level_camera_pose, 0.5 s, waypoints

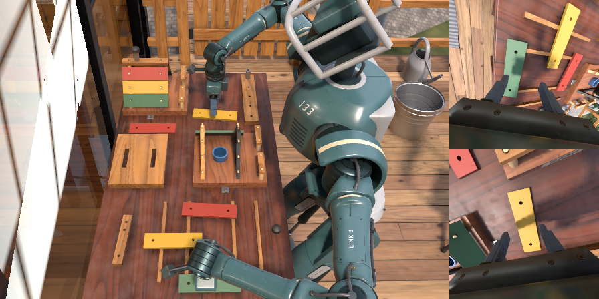R -16 1048 1215, 0 100 -6, 9 6 99, 62. L -25 1012 556, 0 92 40, 0 -40 92, 62. Base. Camera 1098, 1 72 69, 100 -2 0
R496762554500600494509506599062 L494753389500592540500460592062 B500500500

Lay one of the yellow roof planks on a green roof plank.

R496771555500600500510500600062
